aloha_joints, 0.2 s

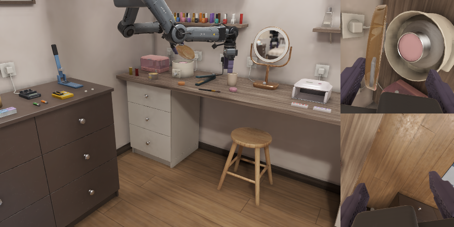R joints 27 -14 -26 62 6 -92 23, 534 16 209, 0 0 -100, 0 -100 0, 94. L joints -28 14 46 106 -27 -53 -41, 283 654 236, 39 49 -78, -49 -61 -62, 94. Torso joints 648. Base. Camera 145 -1602 578, 3 93 -37, 100 -3 0
[-0.482, 0.249, 0.803, 1.858, -0.465, -0.932, -0.710, 1.00, 0.474, -0.242, -0.446, 1.085, 0.097, -1.614, 0.406, 1.00, 0.648, 0.000, 0.000, 0.000]

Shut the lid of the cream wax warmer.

[-0.534, 0.205, 0.759, 1.867, -0.410, -0.907, -0.731, 1.00, 0.473, -0.242, -0.446, 1.086, 0.097, -1.614, 0.406, 1.00, 0.648, 0.000, 0.000, 0.000]
